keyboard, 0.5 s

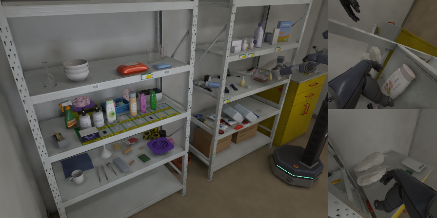R 1669 733 2611, -58 78 24, 37 -1 93, 53, tips 15 13 124, 24 81 125, 6 81 126, -10 40 66, -22 39 59. L 1353 849 2574, -23 87 43, -87 1 -49, 90, tips 15 6 124, 24 -99 125, 6 -99 126, -10 -40 66, -21 -39 60. Base. Camera 942, 0 47 88, 100 0 0

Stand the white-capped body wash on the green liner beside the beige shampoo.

L> a9 f11 w21 e1 j1
